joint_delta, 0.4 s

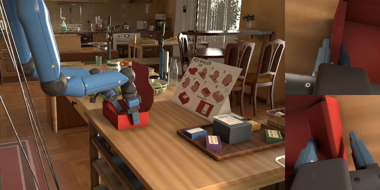R joints -8 4 91 8 -80 14, 512 -124 826, 24 18 -95, -9 -98 -20, 60. L joints -17 0 88 -8 -55 15, 537 102 806, 54 -4 -84, -8 -100 0, 13. Torso joints 737. Base. Camera -94 -1328 1310, 46 85 -27, 88 -47 1

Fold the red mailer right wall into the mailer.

R437461514353591564460 L500500499500501500515 B500500500
